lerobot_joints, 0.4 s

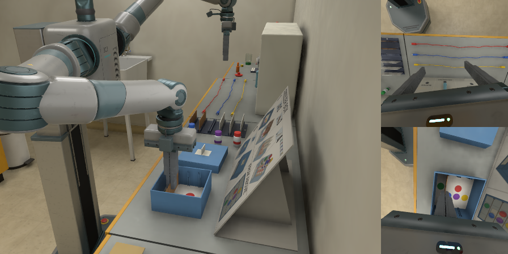R joints 112 78 -122 133 -94 79 -26, 403 -405 49, -1 0 -100, 98 -17 -1, 1. L joints -33 128 30 99 120 -77 26, 561 447 243, 0 0 -100, 0 100 0, 128. Torso joints 734. Base. Camera 520 -1123 539, -8 91 -40, 100 8 -1
{"right_j1.pos": 111.7, "right_j2.pos": 78.3, "right_j3.pos": -122.2, "right_j4.pos": 133.4, "right_j5.pos": -94.2, "right_j6.pos": 79.4, "right_j7.pos": -25.7, "right_grip.pos": 1, "left_j1.pos": -33.4, "left_j2.pos": 128.2, "left_j3.pos": 29.7, "left_j4.pos": 99.0, "left_j5.pos": 120.0, "left_j6.pos": -76.5, "left_j7.pos": 25.9, "left_grip.pos": 100, "t1.pos": 733.6, "forward.pos": 0.0, "left.pos": 0.0, "turn_left.pos": 0.0}

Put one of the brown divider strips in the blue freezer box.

{"right_j1.pos": 111.0, "right_j2.pos": 78.2, "right_j3.pos": -122.4, "right_j4.pos": 133.3, "right_j5.pos": -94.9, "right_j6.pos": 78.8, "right_j7.pos": -25.6, "right_grip.pos": 0, "left_j1.pos": -33.5, "left_j2.pos": 128.2, "left_j3.pos": 29.7, "left_j4.pos": 98.9, "left_j5.pos": 120.0, "left_j6.pos": -76.5, "left_j7.pos": 25.9, "left_grip.pos": 100, "t1.pos": 733.5, "forward.pos": 0.0, "left.pos": -0.1, "turn_left.pos": 0.0}
